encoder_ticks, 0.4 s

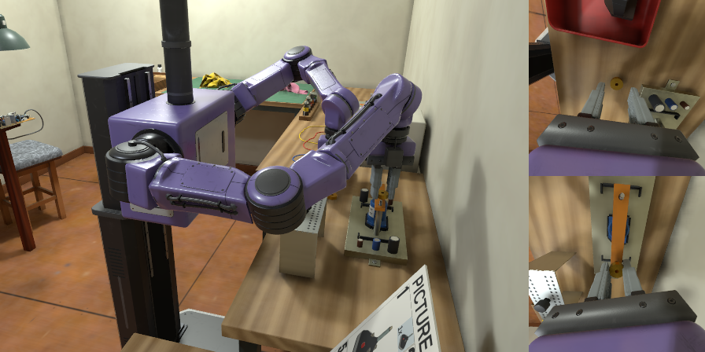R joints 88 13 115 76 -37 -149 -164, 536 -30 945, 0 0 -100, 97 26 0, 24. L joints 127 47 62 121 83 93 128, 415 150 875, 0 0 -100, 100 1 0, 43. Torso joints 607. Base. Camera 492 -858 1329, -24 88 -41, 96 27 1
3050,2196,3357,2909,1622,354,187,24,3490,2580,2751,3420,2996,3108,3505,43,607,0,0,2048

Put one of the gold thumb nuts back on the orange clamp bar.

3021,2200,3364,2925,1590,366,179,0,3490,2580,2751,3420,2996,3108,3505,43,607,0,0,2048
